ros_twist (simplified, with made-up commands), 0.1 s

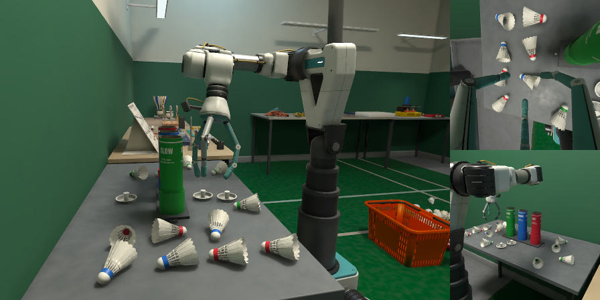R 517 222 162, 16 29 -94, -51 -80 -33, 77, tips 0 -45 200, 39 22 200, -39 22 200. Base. Camera 699 935 374, -29 -94 -20, -96 29 2

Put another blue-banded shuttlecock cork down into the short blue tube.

twist: {linear: {x: -0.036, y: 0.057, z: -0.164}, angular: {x: 0.22, y: -0.11, z: 0.23}}
gripper: {position: 0.077}
thumb: {thumb_x: 0.000, thumb_y: 0.000, thumb_z: 0.000}
index: {index_x: 0.000, index_y: 0.000, index_z: 0.000}
middle: {middle_x: 0.000, middle_y: 0.000, middle_z: 0.000}
cmd_vel: {linear: {x: 0.000, y: 0.000}, angular: {z: 0.00}}
